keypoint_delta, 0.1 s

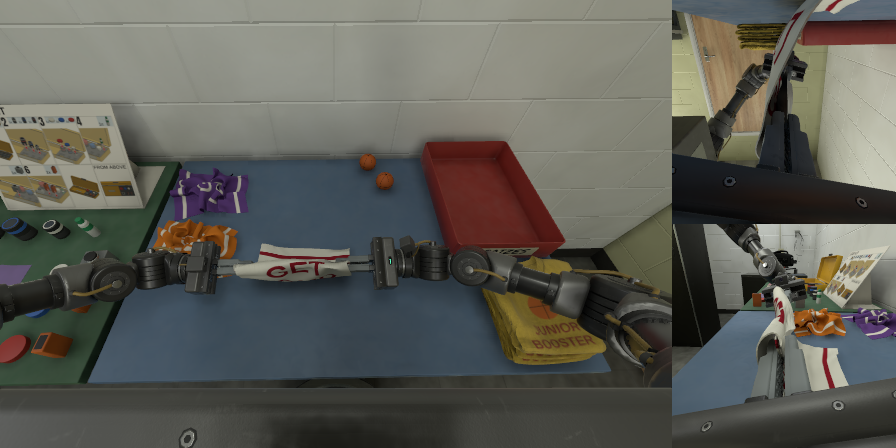R 11 553 285, -100 -1 -3, -3 -24 97, 4. L -198 553 278, 100 0 3, -3 -24 97, 3. Base. Head 0 54. Camera 1476, 0 81 58, 100 0 0

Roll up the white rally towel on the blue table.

R501501500500500505501502496 L499501499500502497499499506 B500500500 E500500
